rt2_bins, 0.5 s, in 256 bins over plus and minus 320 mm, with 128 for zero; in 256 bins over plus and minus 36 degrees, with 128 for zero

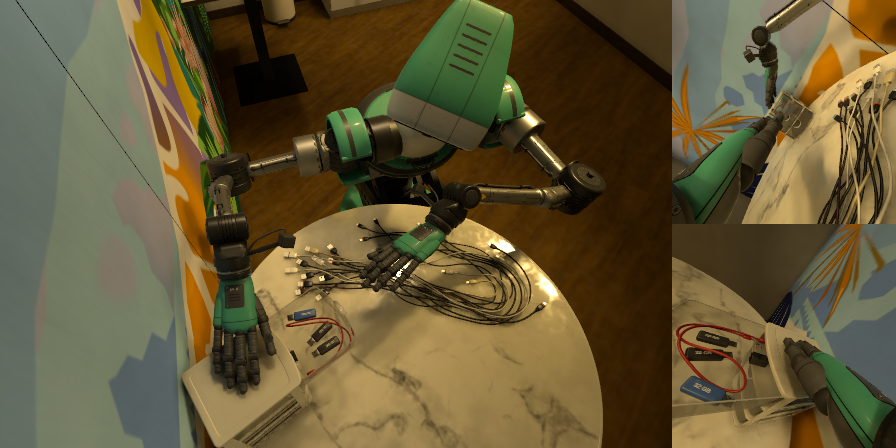R 581 -512 129, 16 -3 -99, 97 -19 16, 31, tips 55 104 74, 27 143 97, 4 155 100, -18 145 97, -39 123 85. L 530 -203 87, 43 -36 -83, -19 86 -47, 30, tips 55 -104 74, 27 -144 97, 5 -154 102, -18 -145 98, -39 -121 88. Camera 878 -379 859, -56 9 -82, 26 96 -7

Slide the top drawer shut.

0 128 128 128 128 128 128 214 128 128 128 128 128 128 128 128 128 128 128 128 128 128 128 131 120 118 128 128 128 176 128 128 128 128 128 128 128 128 128 128 128 128 128 128 128
